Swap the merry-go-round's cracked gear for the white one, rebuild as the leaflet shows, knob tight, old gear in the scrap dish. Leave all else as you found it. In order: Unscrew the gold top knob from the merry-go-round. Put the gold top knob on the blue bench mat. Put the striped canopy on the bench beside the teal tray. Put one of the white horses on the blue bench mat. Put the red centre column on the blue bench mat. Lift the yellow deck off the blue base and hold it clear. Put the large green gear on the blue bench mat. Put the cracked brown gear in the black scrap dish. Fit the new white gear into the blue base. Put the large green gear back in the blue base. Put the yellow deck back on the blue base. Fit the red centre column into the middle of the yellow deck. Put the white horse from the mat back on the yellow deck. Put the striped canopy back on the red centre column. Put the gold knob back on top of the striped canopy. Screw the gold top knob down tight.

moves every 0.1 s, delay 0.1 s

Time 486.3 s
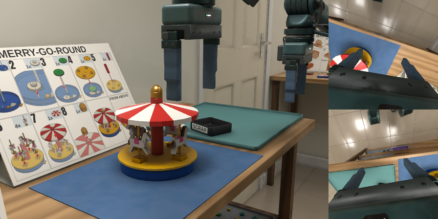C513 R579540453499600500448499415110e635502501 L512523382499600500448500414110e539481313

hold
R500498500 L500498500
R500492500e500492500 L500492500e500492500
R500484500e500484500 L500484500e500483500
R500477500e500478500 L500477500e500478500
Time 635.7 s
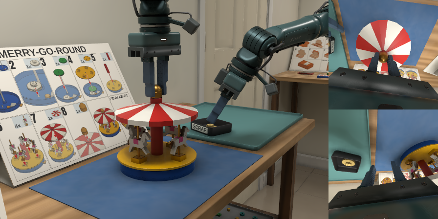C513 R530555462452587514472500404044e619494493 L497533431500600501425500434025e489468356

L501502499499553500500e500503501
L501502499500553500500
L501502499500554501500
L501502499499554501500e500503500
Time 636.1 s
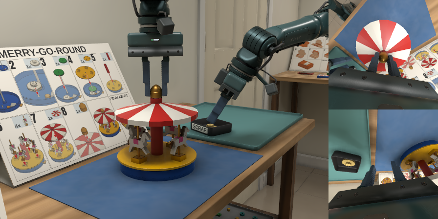C513 R530555461452587514472500404044e619494493 L497533431500600501400500505025e489470356

L500502499499553500500
L500502499499552500500
L500502500500553500500e500502501
L500502500500553500500
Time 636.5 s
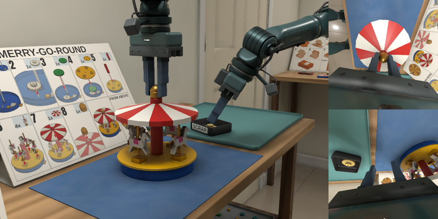C513 R530555461452587514472500404044e619494493 L497533431500600501425500566025e489472356

L500502500500552501500
L500503500500545501500
L500503500500537500500e500500500
L500503500500528500500
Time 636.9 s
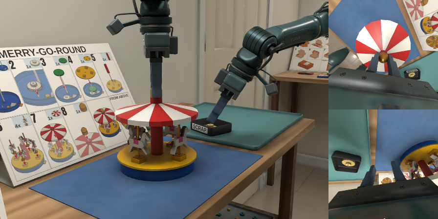C513 R530555461452587514472500404044e619494493 L497533431500600501497499600025e488473356

L500503500500521500500
L500503500500518500500
L500503500500517500500
L500503500500518500500
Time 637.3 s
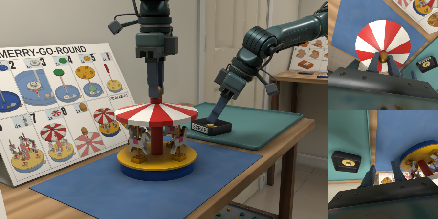C513 R530555461452587514472500404044e619494493 L497533431500600501531499595025e488473356

L500503500500518500500
L501502500499518500500
L501502500499516500500
L500502500500510500500
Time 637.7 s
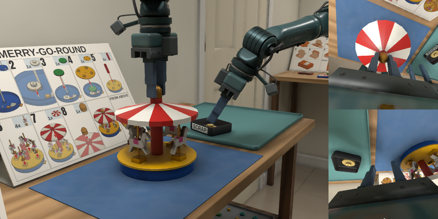C513 R530555461452587514472500404044e619494493 L497533431500600500553500585025e488474356

hold
hold
L500502500500500500517
hold
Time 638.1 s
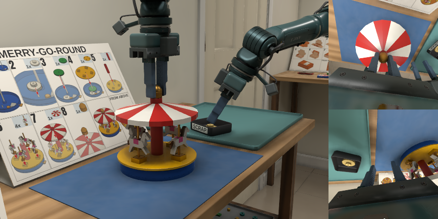C513 R530555461452587514472500404044e619494493 L497533431499600500560500580025e488474356

hold
hold
R501499501500500500540 L501498500
R507494504500500500540 L500487500
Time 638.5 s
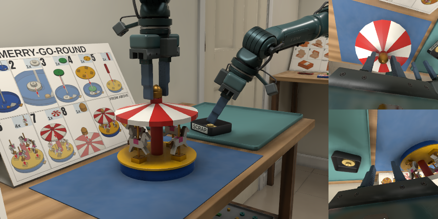C513 R530555461452587514472500404044e619494493 L497534431499600500561500580042e488474356

R514488508500500500540 L500475500
R521481512500500500540 L500467495e500481495
R524478515500500500540 L500467490500500500540
R522480513500500500538 L499475488500497500540
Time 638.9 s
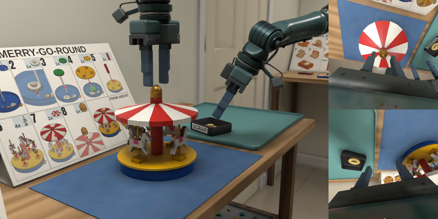C513 R535550465452587514472500404072e626491493 L497525430499600501561500580042e488470355

R518484511 L499485487500494500540
R512489508 L499491485500490500540
R507493505 L499492481499488500540
R503497502 L499490473499486499540
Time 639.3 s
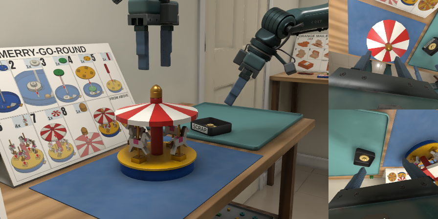C513 R543543469452587514472500404108e637486493 L496517425499600501554500584070e487466349

L498488465500483499500
L498487461500482500500e494491462
L498488462500482500500e497489464
L499489467500485500500e498494468
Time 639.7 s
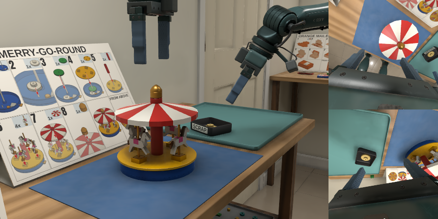C513 R544542470452587514472500404110e638486493 L495513411499600501533499595106e484463336

L499491473499488499500e499497475
L499494482499492499500
L499496490499495500500
L500498496
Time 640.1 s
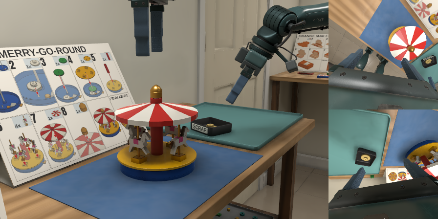C513 R544542470452587514472500404110e638486493 L495509400500600501515499599110e484461325

L500500498500499500500
hold
hold
L500500501
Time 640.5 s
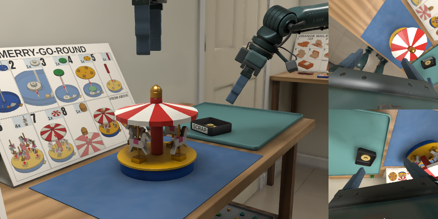C513 R544542470452587514472500404110e638486493 L495508399499600500512500599110e484461323

hold
hold
hold
hold
